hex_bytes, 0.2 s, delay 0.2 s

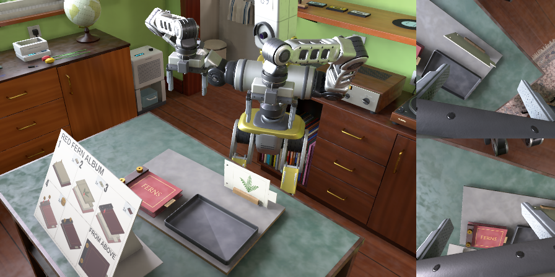R -67 585 1176, 0 100 0, 96 0 -28, 110. L 181 567 938, 0 100 0, 96 0 -27, 110. Base. Camera 1718, 0 56 83, 100 -1 0

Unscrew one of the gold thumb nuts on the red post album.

7C67237E57B37CB981000800800800800800800000800800800
